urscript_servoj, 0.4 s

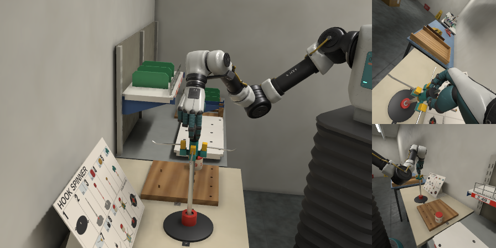R joints 27 35 107 60 -97 -23, 494 -316 320, -1 0 -100, 74 68 0, 21, tips 15 28 124, 24 63 125, 6 67 126, -10 40 65, -21 39 58. Torso joints 449. Base. Camera 1223 508 764, -60 -72 -35, -78 62 6
servoj([0.4710, 0.6193, 1.8638, 1.0489, -1.6922, -0.3954])
rq_move(198)
set_thumb([0.015, 0.028, 0.124])
set_index([0.024, 0.063, 0.125])
set_middle([0.006, 0.067, 0.126])
set_ring([-0.010, 0.040, 0.065])
set_little([-0.021, 0.039, 0.058])
set_torso([0.449])
set_base([0.000, 0.000, 0.0000])

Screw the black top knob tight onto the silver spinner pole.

servoj([0.4019, 0.3736, 2.0215, 0.3463, -1.7513, 0.1827])
rq_move(243)
set_thumb([0.018, 0.059, 0.112])
set_index([0.021, 0.045, 0.118])
set_middle([0.005, 0.048, 0.117])
set_ring([-0.010, 0.040, 0.060])
set_little([-0.020, 0.040, 0.054])
set_base([0.000, 0.000, -0.0001])
